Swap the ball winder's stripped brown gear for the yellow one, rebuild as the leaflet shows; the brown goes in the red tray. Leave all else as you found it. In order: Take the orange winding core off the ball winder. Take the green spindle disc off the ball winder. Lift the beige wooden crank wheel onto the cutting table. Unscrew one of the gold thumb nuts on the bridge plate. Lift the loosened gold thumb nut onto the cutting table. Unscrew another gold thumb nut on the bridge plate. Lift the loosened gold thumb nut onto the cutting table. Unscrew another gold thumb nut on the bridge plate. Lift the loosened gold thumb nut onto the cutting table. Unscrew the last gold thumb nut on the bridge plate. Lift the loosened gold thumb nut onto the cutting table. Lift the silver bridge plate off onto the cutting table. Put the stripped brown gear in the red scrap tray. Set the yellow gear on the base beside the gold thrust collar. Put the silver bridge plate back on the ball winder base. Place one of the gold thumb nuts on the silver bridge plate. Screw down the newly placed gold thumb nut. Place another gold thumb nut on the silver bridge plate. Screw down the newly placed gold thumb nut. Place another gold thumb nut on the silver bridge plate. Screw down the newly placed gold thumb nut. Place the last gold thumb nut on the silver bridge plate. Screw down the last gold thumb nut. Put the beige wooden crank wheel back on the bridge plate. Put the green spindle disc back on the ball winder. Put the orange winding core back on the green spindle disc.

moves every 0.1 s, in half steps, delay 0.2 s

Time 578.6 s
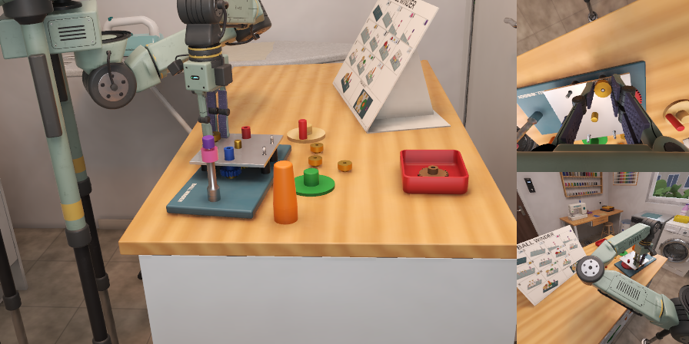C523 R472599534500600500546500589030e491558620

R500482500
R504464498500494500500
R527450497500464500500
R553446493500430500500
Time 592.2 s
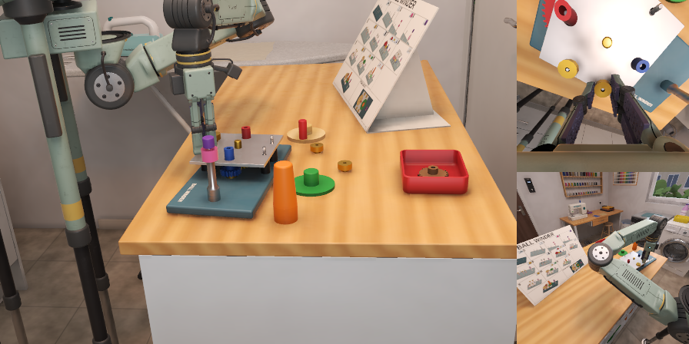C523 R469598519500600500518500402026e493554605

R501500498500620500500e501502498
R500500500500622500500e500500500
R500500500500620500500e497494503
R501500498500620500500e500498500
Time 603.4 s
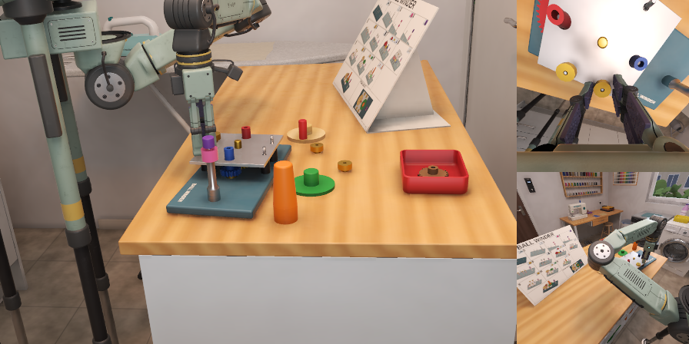C523 R469599519500600500532500405033e490549606

hold
hold
hold
R500500500500502500486
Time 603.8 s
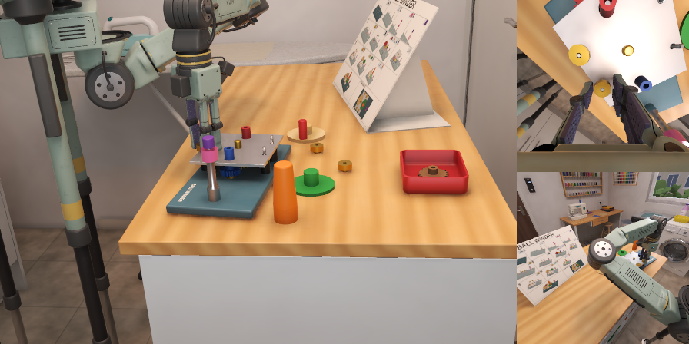C523 R469599519500600500569500428033e489547607

hold
R500500500500500500500
hold
hold
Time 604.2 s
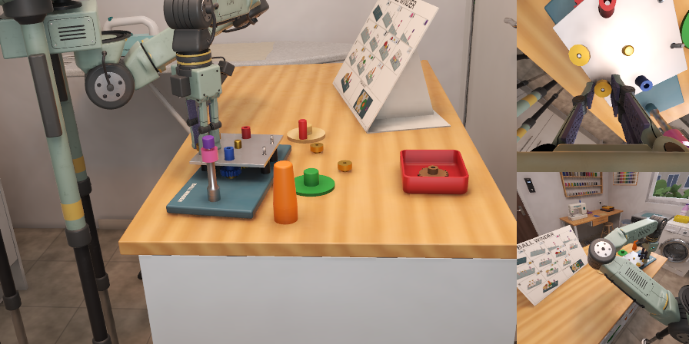C523 R469599519500600500568500427027e489547607

R500500500500500500492
hold
hold
R500500500500526500500e510520495
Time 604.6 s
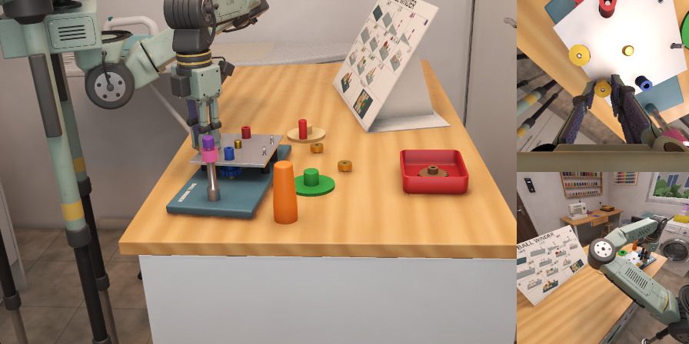C523 R469599519500600500569500427026e489547607

R500500500500574500500
R500500500500608500500
R500500500500618500500
R500500500500620500500e511528491
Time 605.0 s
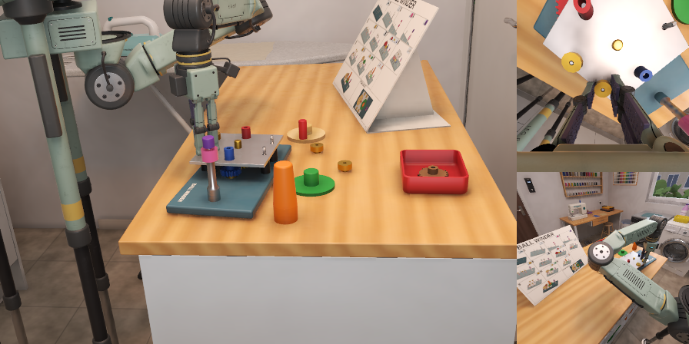C523 R469599519500600500539500408026e491551606

R500500500500622500500e504510495
R500500500500622500500e503506497
R500500500500620500500e500500500
R500500500500620500500e501504498
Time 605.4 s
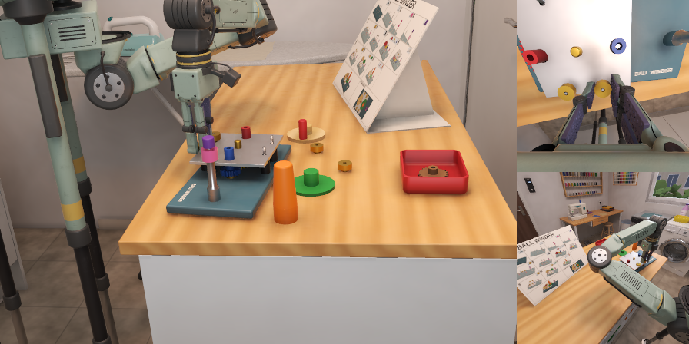C523 R469599519500600500453500412026e494557604

R500500500500622500500e500500500
R500500500500620500500e497492503
R500500500500620500500e500500500
R500500500500620500500e500500500
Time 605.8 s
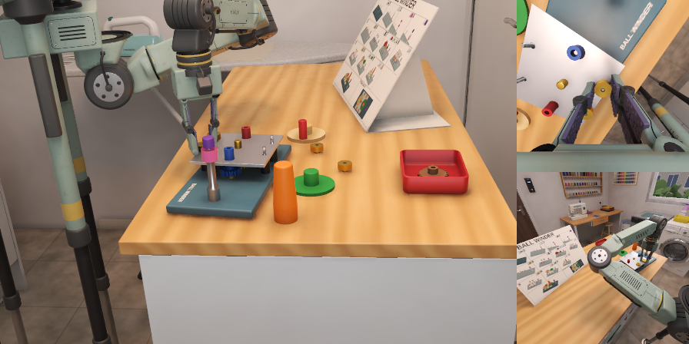C523 R469599519500600500402500481026e494558603

R500500500500620500500e501504498
R500500500500620500500e500500500
R500500500500620500500e500500500
R500500500500620500500e500500500
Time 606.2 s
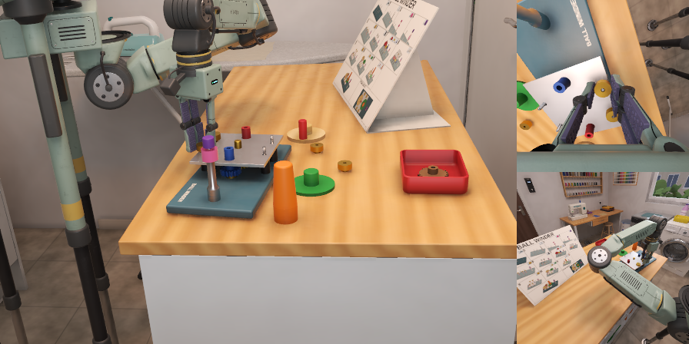C523 R469599519500600500424500565026e494558603

R500500500500620500500e497494503
R500500500500622500500e500500500
R500500500500622500500e500500500
R500500500500620500500e500500500
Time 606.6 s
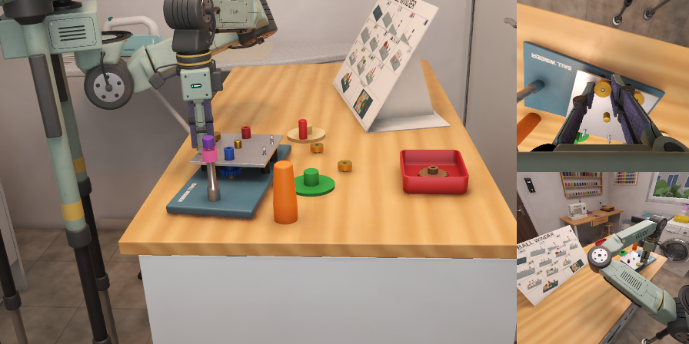C523 R469599519500600500502500600026e494558604

R500500500500622500500e501504498
R501500498500622500500e500498500
R501500498500620500500e504508498
R500500500500594500510
